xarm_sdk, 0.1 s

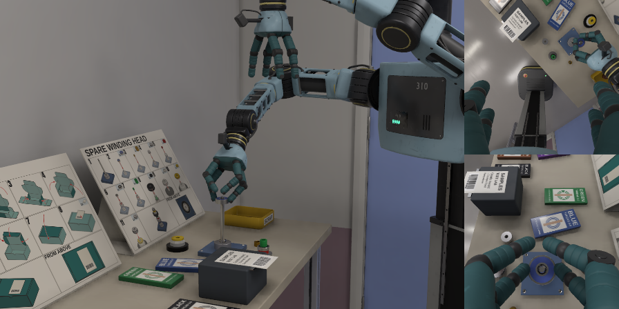R 537 -211 157, 49 45 -74, 67 -74 0, 7, tips 19 -14 128, 19 9 126, -19 22 131, -19 -22 131. L 470 -72 458, 0 0 -100, 0 -100 0, 112, tips 19 66 131, 19 -66 131, -19 -66 131, -19 66 131. Base. Camera 1129 1090 498, -43 -89 -17, -90 43 -1
right.set_servo_cartesian([536.9, -211.1, 157.4, -179.8, -41.9, 42.2])
right.set_gripper_position(54)
right.move_thumb(18.8, -14.4, 127.9)
right.move_index(18.6, 9.0, 126.2)
right.move_middle(-18.6, 22.2, 130.9)
right.move_ring(-18.6, -21.7, 130.9)
left.set_servo_cartesian([469.8, -71.8, 458.2, -179.8, 0.0, 0.0])
left.set_gripper_position(850)
left.move_thumb(18.6, 66.1, 131.0)
left.move_index(18.6, -66.1, 131.0)
left.move_middle(-18.6, -66.1, 131.0)
left.move_ring(-18.6, 66.1, 131.0)
base.move(0.0, 0.0, 0.0)

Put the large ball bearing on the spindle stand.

right.set_servo_cartesian([536.1, -211.5, 109.7, -179.8, -41.9, 42.2])
right.set_gripper_position(51)
right.move_thumb(18.8, -13.9, 127.6)
right.move_index(18.6, 9.1, 126.2)
right.move_middle(-18.6, 7.0, 125.7)
right.move_ring(-18.6, -6.9, 125.9)
left.set_servo_cartesian([469.8, -72.0, 458.2, -179.9, 0.0, 0.0])
base.move(0.1, 0.1, 0.0)
